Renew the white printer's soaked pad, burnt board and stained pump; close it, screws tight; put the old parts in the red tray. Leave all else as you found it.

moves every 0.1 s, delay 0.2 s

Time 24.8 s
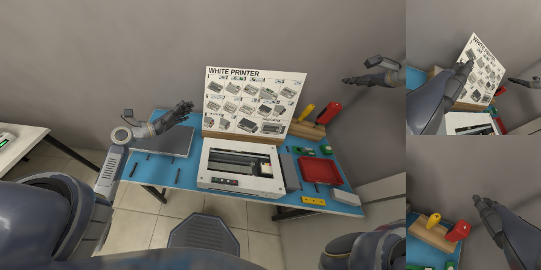C553 R647589358500600500540500592029t556603575i526643598m505653602r483645598l460622585e624556258 L488597336598507480480499402029t555396575i527357597m505346602r483354597l461380588e415627251

Rt466410544i496469520m499466518r504471519l508487514
Rt445421526m500470510r504473515l510485513
Rt453449508m500481504r502480509l506491507
Rt475475497r501490504l503496503
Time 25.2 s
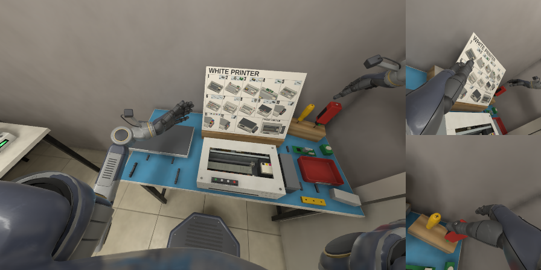C553 R647589358500600500540500592076t557525622i522612622m504620623r486622615l466613596e624556258 L488597336598507480480499402029t555396575i527357597m505346602r483354597l461380588e415627251

Rt491490497l501497502
Rt492497499 Lt502501500i500501501r499499498
Lt516514508i499507509m500505505r500499499l500501500
Rt496500500 Lt523541526i497517517m500514513r501507507l501500500
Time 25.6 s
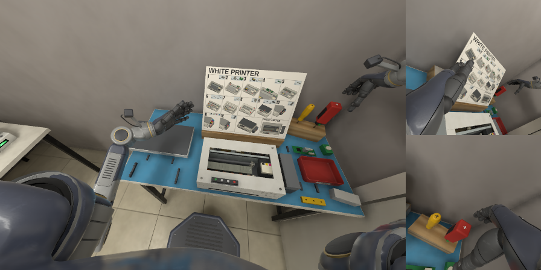C553 R647589358500600500540500592096t520488623i521606624m504606625r488607622l471605601e624556258 L488597336598507480480499402029t555396575i527357597m505346602r483354597l461380588e415627251

Rl501499501 Lt507571542i496526521m499528519r503521517l504505505
Lt467590544i496526518m499538518r504528520l507507507
Rl501500500 Lt445579527m500528511r503524514l508509508
Lt453550509i498513506m500516505r502515507l506506505
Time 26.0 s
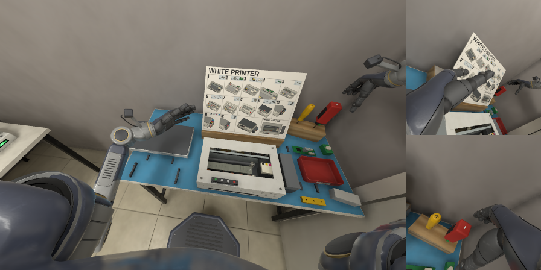C553 R647589358500600500540500592096t515488623i521606624m504606625r488607622l472604602e624556258 L488597336598507480480499402058t575445607i523377616m504367618r484368609l464384593e415627251

Rl500501500 Lt471525498m500509501r501512504l504505504
Lr501508503l502505504
Lt493504499
hold
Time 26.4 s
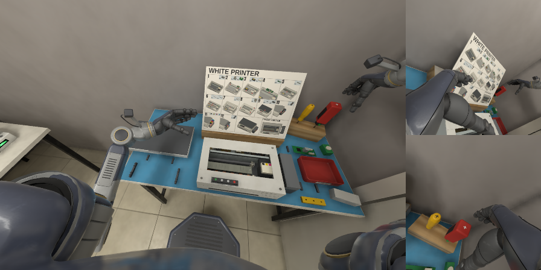C553 R647589358500600500540500592096t515488623i521606624m504606625r488607622l472604603e624556258 L488597336598507480480499402096t520510624i521393624m504392625r487390620l471393600e415627251

hold
hold
hold
hold
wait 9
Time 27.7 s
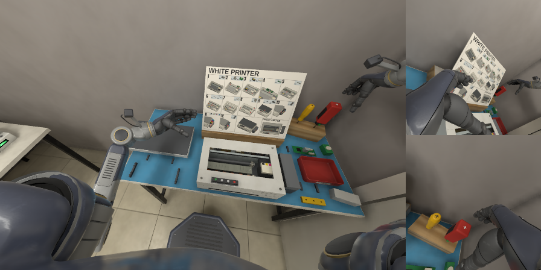C553 R647589358500600500540500592096t515488623i521606624m504606625r488607622l472604602e624556258 L488597336598507480480499402096t515512623i521394624m504394625r488393622l472396602e415627251

hold
hold
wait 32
R502509518500499500500t500510501i500495501m500494500r500495500l500497502
R504519534t500517501i500488501m500487500r500488500l500491505
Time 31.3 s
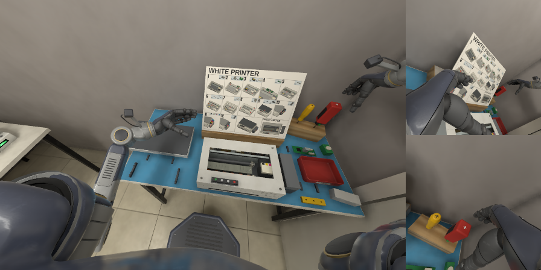C553 R647589358500600500540500592096t515488623i521606624m504606625r488607622l472604602e624556258 L488597336598507480480499402096t515512623i521394624m504394625r488393622l472396602e415627251

R501515526t500516501i500488501m500487501r500488500
Rt500512500i500488500m500487500r500489500l500491504
R499498499i500495500m500494500r500489500l501490503
Ri500495500m500495500r500495500l500497501
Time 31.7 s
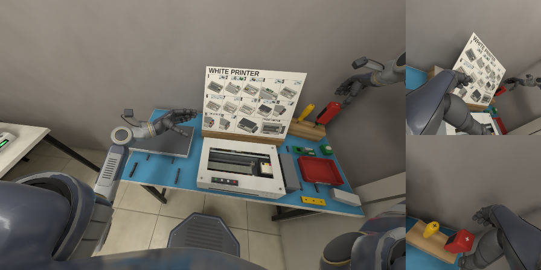C553 R648594367499600499539501592078t515502624i521595625m504595625r488597622l472597606e619558268 L488597336598507480480499402096t515512623i521394624m504394625r488393622l472396602e415627251

Rt500502500i500499500m500500501r500495500l500496501
Rt500506500i500497500m500499500
R499500500t500511500i500496500m500498500
R500504499t500499500i500497500m500497500
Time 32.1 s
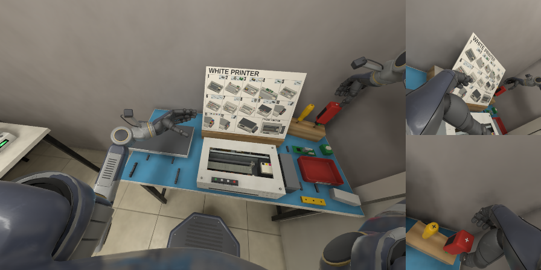C553 R648594367500600500539500592065t515508624i521589625m504588625r488588622l472590608e620558269 L488597336598507480480500402096t515512623i521394624m504394625r488393622l472396602e415627251

R500511498e500504498
R500522498e500509497
R500532499m500499500e500517498
R499539499e500520499
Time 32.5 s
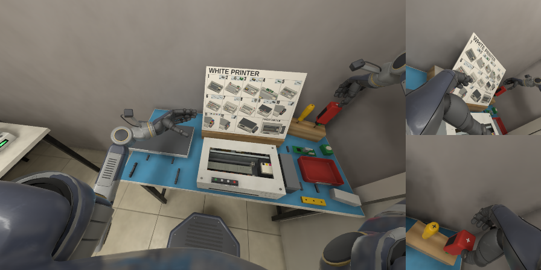C553 R649597367500600500539500592059t515511624i521586625m504586625r488586622l472588609e620559268 L488597336598507480480499402096t515512623i521394624m504394625r488393622l472396602e415627251

R499540499e499520499
R499529499
hold
R499501498
